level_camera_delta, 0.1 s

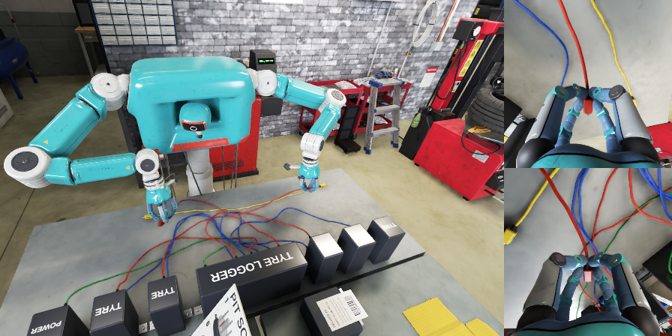R -263 675 596, 18 97 -19, 28 -23 -93, 13, tips 0 -11 120, 9 0 119, 0 15 122, -16 0 123. L 267 675 782, 10 99 -1, -64 7 77, 12, tips 0 10 121, 10 0 120, 0 -15 122, -16 0 122. Base. Camera 1591, 3 60 80, 100 -6 0

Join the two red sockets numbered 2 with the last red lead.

R550497497497487496487t500505498i494500497m500486493r515500493 L526498488499519499488t500491495i486500491m500520488r521500488 B500500500
